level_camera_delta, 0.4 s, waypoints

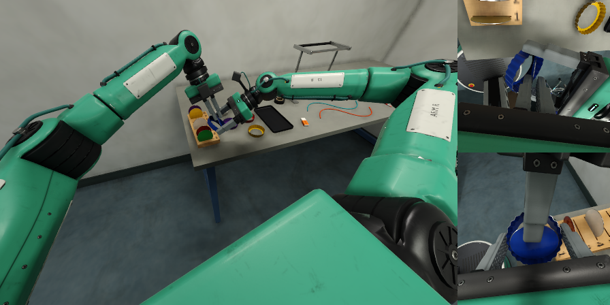R -41 333 458, -81 56 -19, -24 -2 97, 79. L -41 301 461, 39 91 -17, 91 -34 25, 8. Camera 467, 0 73 68, 100 0 0

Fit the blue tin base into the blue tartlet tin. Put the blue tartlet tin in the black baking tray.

R500500500500500500496 L485471503500500500511
